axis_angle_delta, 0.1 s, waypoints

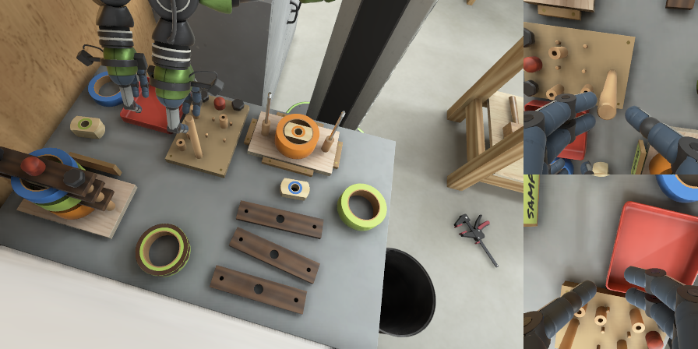R 599 -322 954, 3 -2 -100, -80 -61 -1, 27, tips 0 -23 146, 12 21 147, -12 21 147. L 595 -163 1010, -4 -1 -100, 93 37 -5, 27, tips 0 23 146, 12 -22 147, -12 -22 146. Base. Camera 820 149 1521, -38 -20 -91, -58 82 6

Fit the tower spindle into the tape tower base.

right position: 0.1 0.1 0.0; rotation: -0.33 0.24 0.91 0.5; thumb: 0.0 0.0 0.0; index: 0.0 0.0 0.0; middle: 0.0 0.0 0.0
left position: 0.0 0.0 -2.1; rotation: 0.64 0.69 0.34 0.2; gripper: 2.7; thumb: 0.0 0.0 0.0; index: 0.0 0.0 0.0; middle: 0.0 0.0 0.0
base: 0.0 0.0 0.0
